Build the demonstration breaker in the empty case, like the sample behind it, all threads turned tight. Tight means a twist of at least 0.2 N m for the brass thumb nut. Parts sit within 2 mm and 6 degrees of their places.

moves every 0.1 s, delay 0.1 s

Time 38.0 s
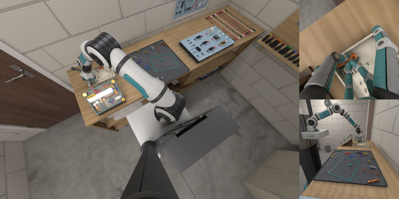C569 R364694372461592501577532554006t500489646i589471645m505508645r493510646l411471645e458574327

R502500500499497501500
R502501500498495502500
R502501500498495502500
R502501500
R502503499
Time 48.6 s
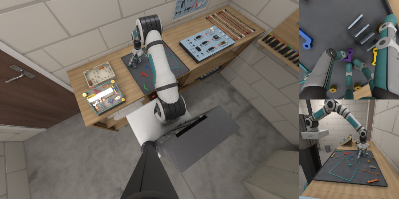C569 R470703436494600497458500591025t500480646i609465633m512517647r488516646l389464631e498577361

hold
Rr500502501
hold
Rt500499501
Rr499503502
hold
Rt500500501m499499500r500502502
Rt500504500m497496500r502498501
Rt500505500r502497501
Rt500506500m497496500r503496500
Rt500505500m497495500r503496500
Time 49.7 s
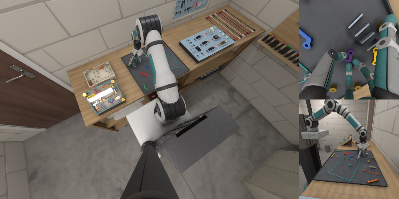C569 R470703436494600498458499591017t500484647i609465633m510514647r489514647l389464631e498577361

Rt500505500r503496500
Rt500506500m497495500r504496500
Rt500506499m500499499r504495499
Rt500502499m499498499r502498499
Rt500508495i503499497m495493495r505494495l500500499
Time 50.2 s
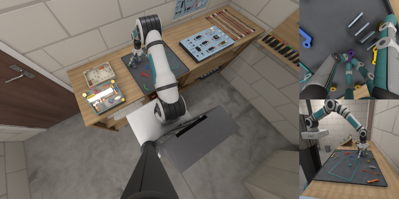C569 R470703436494600498458499591011t500489648i609465633m508511647r490513648l389464631e498577361

Rt500514491i500499500m491487492r509488492l502501502
Rt500519487i497501503m488484488r512484489l505502505
Ri495502504r511485490l506502505
Ri494502505r511486490l506502505
Rt500517489i495502504l506502504
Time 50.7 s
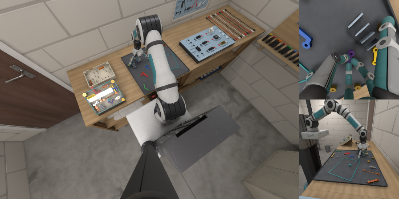C569 R470703436494600498458499591008t500491646i604466637m507510647r491511646l395466637e498577361

Ri495502504l504501503
Ri497501502r512487490l503501502
Rl504501503
R501501496l503501502
R500495497
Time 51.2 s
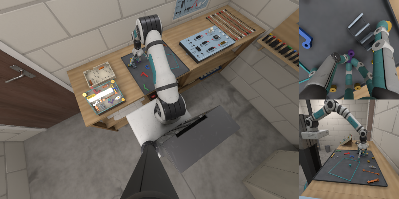C569 R470703436494600498458500591008t500491646i598468641m507510647r491511646l401468641e498577361

R499487497500499500500i501500499m488485488l499500500
R496477496500496500500t500514491m489487490r510489492
R491472492500491500500t500511493m490490492r509491494l497499498
R481476485500481500500l500500499
R471483478500470499500l502500501
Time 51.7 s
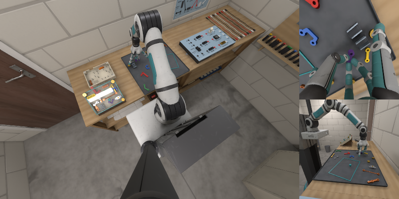C569 R465693432494600496444500583008t500490646i595469643m507510647r491512647l401468641e497570356

R464490474500462499500t500513492m490489491r510490492l501500501
R462495472500456499500t500515491m489487490r511489491l504501502
R463498471500454499500t500516490m488486489r512487490l503501501
R464499473499454500500t500517489m488485488l501501500
R466498475498454500500r512487490l502501501
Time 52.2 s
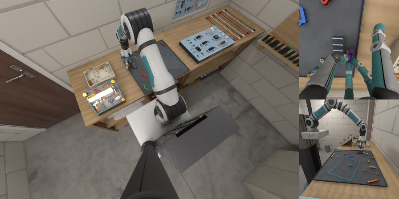C569 R445690417500600494401501516008t500490646i595469643m507509647r491511646l405469643e486567350

R467498476497454500500l505502502
R468499476497454501500
R469499476497454501500
R469498476496454501500
R468498476495454501500
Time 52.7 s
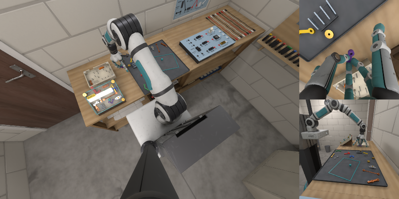C569 R427690404507599491425499434008t500490646i595469643m507509647r491511646l410471645e476570344

R467499476495454502500
R466498475494454502500
R465497474494454503500
R464499473494455503500m487486488
R465499473494459503500
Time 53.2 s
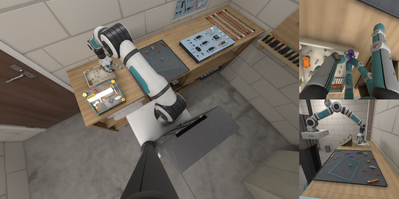C569 R407689390512599489503488401008t500490646i595469643m507509647r491511646l411471645e465575338

R467500474494464502500
R471501478494471502500
R477504482496479502500
R487505489498488501500
R495505496
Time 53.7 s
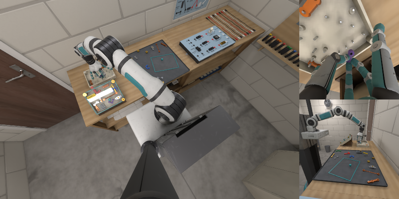C569 R393691380516598487549481415008t500490646i594469644m507509647r491511646l411471645e457583334

R500505499499499501500t500511493m489490492r510492493l501500501
hold
R502500499
R501500499501500500500
hold
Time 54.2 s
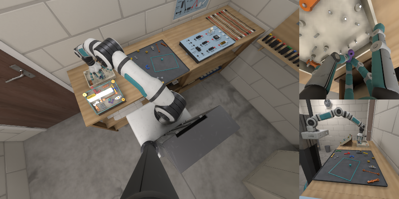C569 R392693379515598487550481415008t500490646i594469644m507509647r491511646l411471645e457585334

hold
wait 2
R502498500
R503498500
hold
R502499500
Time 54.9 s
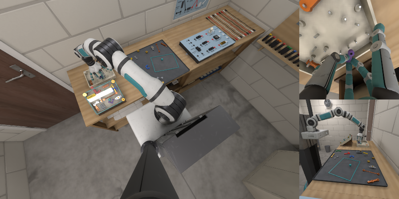C569 R393693380516598487550481415008t500490646i594469644m507509647r491511646l411471646e457584334

hold
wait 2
R501501500499497500500
R501504500499494501500
R501505500499493501500
R501504499499493501500
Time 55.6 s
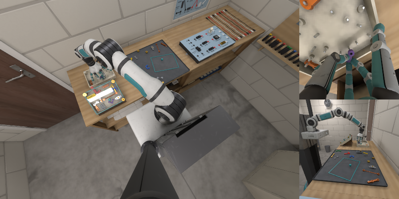C569 R393695380516598487556480419008t500490646i594469644m507509647r491511646l411471646e456586334

R501504499499495501500
R502504500
R502503500500499501500
R501503499
R501503499
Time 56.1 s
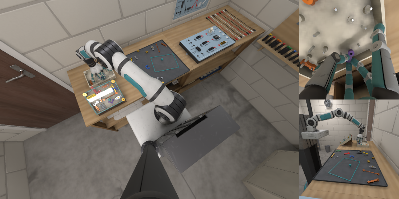C569 R393697380515598487560480422008t500490646i595470643m507509647r491511646l411471646e456587335

R502504500
R502505500t501513492m488488490r511490492
R502505500t501515491m487487488r512488490
R503505499t501516490m486485487r513487489
hold
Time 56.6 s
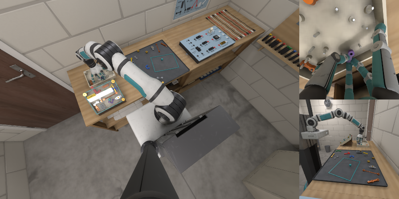C569 R392698380516598489560481422008t500490646i596470642m507510647r491511646l411471645e455588335

hold
R503500499
R503496499
R502494499
R502494499t501513492m487487489r511489491
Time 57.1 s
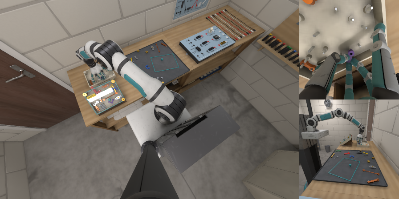C569 R393697380516598488560481422008t500490646i595469643m507509647r492511646l411471645e456587335

R502495499t501513492
Rt501513492
R501498500t501513492
R501498500
hold
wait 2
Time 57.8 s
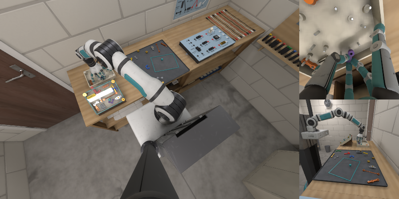C569 R393696380515598487560480422008t500490646i595470643m507509647r491511646l411471645e456586335

R501492500
R502484500
R508474501501501500500
R516469503501503500500
R526472507502505501500
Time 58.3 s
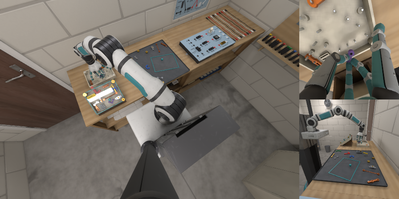C569 R396686380515598488558481421008t500490646i595470643m507509647r491511646l411471645e460578333

R536480510502507501500
R542488512503508501500
R544493512503508502500
R545497512503509502500
R545499512503509502500
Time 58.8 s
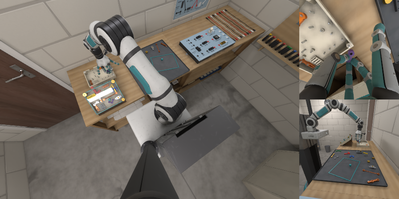C569 R417680387510599491546488412008t500490646i595470643m507509647r491511646l411471645e473561334

R544500512503509502500
R544500512504510502500
R545501512503510502500
R545501512503509502500
R544501512503508502500t501514492m487487488r512488490
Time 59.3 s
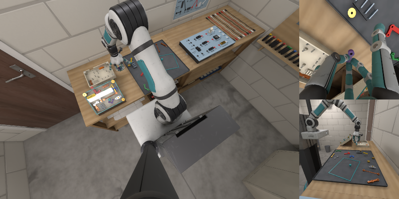C569 R441681394504600496530495405008t500490646i595470643m507509647r491511646l411471645e485552335

R544501512503508502500
R543505511502508501500
R540510510502507501500
R530516508502505501500
R519519505501504501500
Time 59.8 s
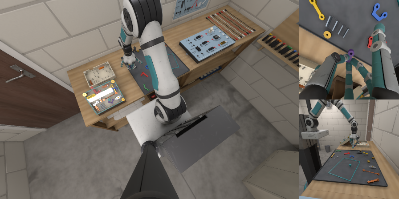C569 R461686400501600500517499401007t500489646i595470643m507509646r491511646l411471645e495550338

R510517502
R504512500
R501505500
hold
hold
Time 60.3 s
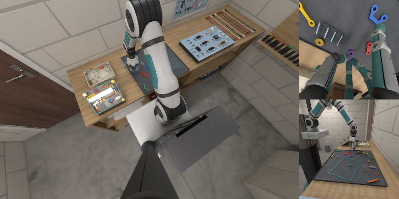C569 R464692401500600500515500401007t500489646i595470643m507509646r491511646l411471645e495553341

hold
hold
hold
R500500499
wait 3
R501503499
R501508499
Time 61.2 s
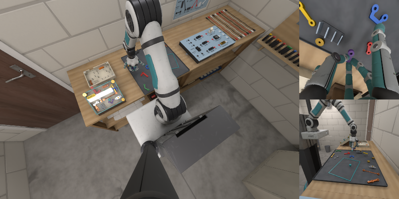C569 R463693401500600500515500401007t500489646i595470643m507509646r491511646l411471645e494553341

R501512500
R501515500
R502516499
R501514499
R501509500
